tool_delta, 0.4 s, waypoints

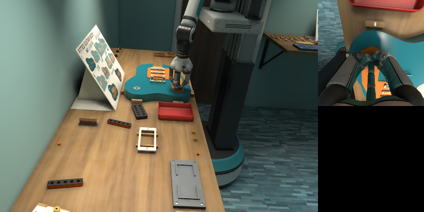R 136 539 1170, 0 100 0, -65 0 76, 2, tips 0 -8 145, 9 -3 145, 6 7 145, -5 8 145, -9 -2 145. Base. Camera 600, 4 49 87, 100 -7 0

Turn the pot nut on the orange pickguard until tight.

R501500502500500596498t500505497i491503495m494493495r505492494l509502495 B500500500
